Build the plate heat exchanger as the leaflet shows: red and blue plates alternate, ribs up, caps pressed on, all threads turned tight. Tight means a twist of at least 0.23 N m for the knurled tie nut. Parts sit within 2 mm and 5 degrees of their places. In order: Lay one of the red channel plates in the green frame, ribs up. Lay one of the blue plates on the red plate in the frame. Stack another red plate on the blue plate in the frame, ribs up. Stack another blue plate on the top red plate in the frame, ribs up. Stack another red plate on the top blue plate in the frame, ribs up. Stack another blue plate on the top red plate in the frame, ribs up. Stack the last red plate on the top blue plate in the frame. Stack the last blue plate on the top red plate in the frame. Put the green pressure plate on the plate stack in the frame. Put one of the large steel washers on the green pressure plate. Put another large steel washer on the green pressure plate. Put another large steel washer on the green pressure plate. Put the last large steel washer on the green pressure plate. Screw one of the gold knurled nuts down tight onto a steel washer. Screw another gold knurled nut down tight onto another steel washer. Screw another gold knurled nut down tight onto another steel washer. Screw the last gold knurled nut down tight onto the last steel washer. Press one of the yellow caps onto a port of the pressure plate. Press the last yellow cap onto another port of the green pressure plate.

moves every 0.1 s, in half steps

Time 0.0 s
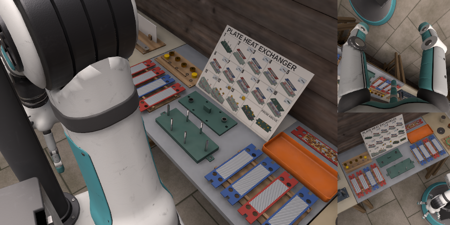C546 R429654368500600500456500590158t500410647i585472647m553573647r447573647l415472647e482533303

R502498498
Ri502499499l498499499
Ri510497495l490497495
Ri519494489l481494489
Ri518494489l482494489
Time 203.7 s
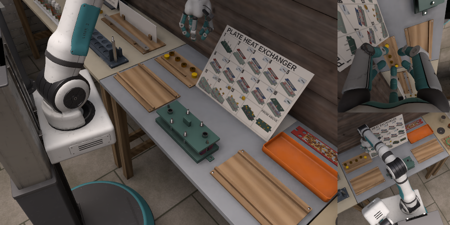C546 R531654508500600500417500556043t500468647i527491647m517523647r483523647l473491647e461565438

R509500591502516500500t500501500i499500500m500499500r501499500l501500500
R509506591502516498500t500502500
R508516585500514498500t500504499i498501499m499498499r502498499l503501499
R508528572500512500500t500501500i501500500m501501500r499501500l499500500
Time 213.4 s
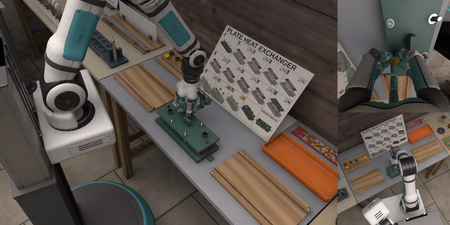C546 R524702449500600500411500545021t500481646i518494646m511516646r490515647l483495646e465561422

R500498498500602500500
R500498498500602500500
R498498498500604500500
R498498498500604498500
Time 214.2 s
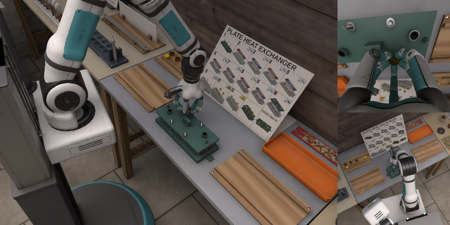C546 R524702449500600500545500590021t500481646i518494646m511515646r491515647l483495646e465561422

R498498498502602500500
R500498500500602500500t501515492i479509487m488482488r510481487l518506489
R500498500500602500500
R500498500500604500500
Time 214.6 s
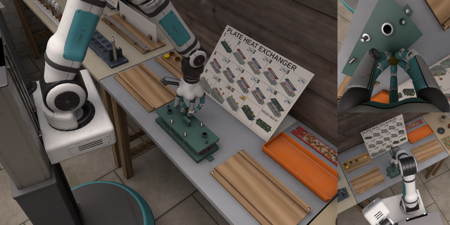C546 R524702449500600500591500541021t500481646i518494646m511515646r490514647l483494646e465561422

R500498500500604500500
R500498500500602498500
R500498500502602498500
R500498500502604498500
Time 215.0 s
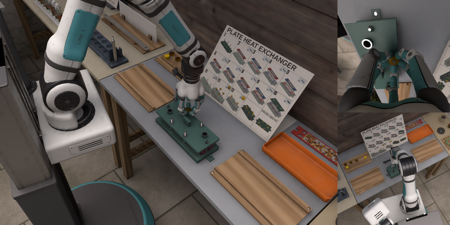C546 R524702449500600500590500456021t500481647i518494646m511515646r490514647l483494646e465561422

R500498500502604500500
R500498500500604500500
R500498500500604498500
R500498500500602498500
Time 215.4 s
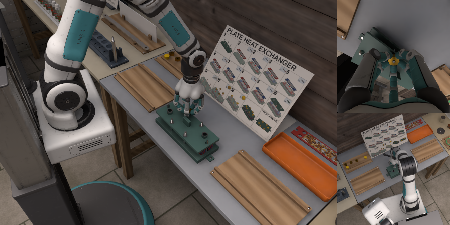C546 R524702449500600500532500405021t500481647i517495646m511516646r491515647l483494646e465561422

R502498500500602500500
R502500498502604500500
R502498498502604498500
R500498498500602498500t501515492i479507487m490481488l519508489
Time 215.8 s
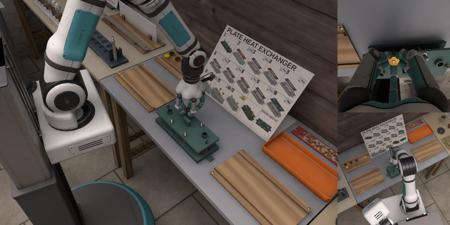C546 R524702449500600500456500410021t500481646i518495646m511516646r489514647l483494646e465561422

R500498498500602500500t501514492i480507488m490482488r511482487l518507489
R502496500492576501500t500507497i490503495m495491495r506491495l509504496
R504494501481532507500t500499500i500501500m499500500r499500500l500499500
R502494500480480509500i501500500m499501500l500499500
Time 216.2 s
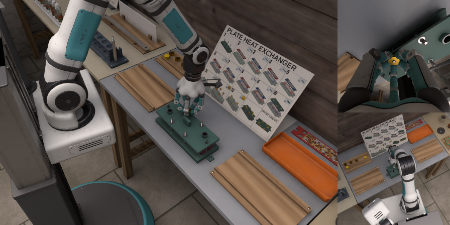C546 R524702449496600492424491436024t500481647i519495647m512518647r488516648l481494647e466562424

R500494500490434509500t500499500r499500500l500499500
R500496498500408510500t500499500i500499499m500499499r500500499l500500499
R498498498504400511500t500498500i501499499m501500499l499501499
R498498498504400511500t500495500i504498500m503503500r499504499l496500499
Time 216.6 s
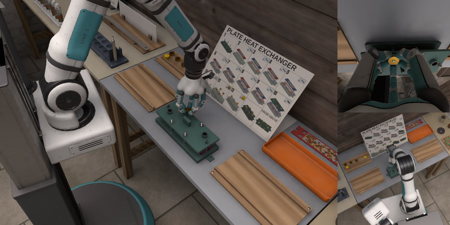C546 R524701449496599488482488402027t500479647i520494646m512518647r486517648l480493647e467563425

R500498498504400511500r499505498l495500499
R500498498504400513500l496499500
R498500498504400513500m501501500r499502500
R498500498504400511500
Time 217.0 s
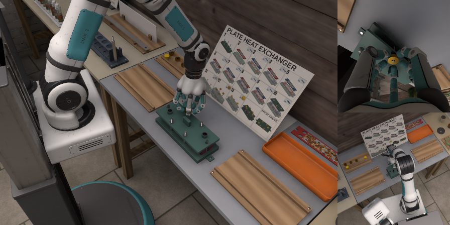C546 R524702449496599488556492417034t500475647i523493647m514520647r485521646l476492646e467563425

R498498498504400511500i500499500
R498498498504400513500r500499500
R498498498504400513500
R500498498504400513500
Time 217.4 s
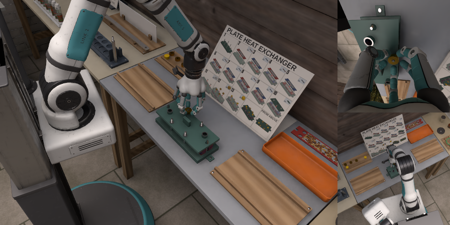C546 R524701449496599488598501479034t500475647i523492647m514520647r485520647l476492646e467563425

R501498496504400513500
R498500498506400513500
R498500498506400511500
R498498498504400511500
